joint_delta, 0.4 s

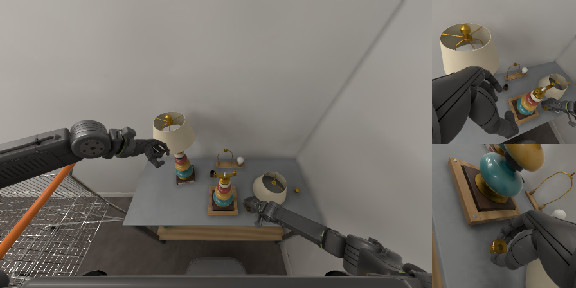R joints 16 38 -65 75 -156 16 -161, 399 -178 33, 0 0 -100, 81 58 0, 23, tips 13 20 105, 20 56 105, 5 56 105, -8 34 52, -17 33 47. L joints 92 78 -98 131 87 -45 71, 411 162 472, -25 -64 -72, -95 3 31, 23, tips 13 -15 91, 14 -64 91, 5 -37 63, -8 -33 55, -18 -33 50. Torso joints 931. Base. Head 0 48. Camera 132 1 859, 67 0 -74, 0 -100 0

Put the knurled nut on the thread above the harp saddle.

R496517508539496524508485t501512497i499494498m500494498r500500497l500500498 L500500500500500500500501t500500500m500500500r500500500l500500500 B500500500
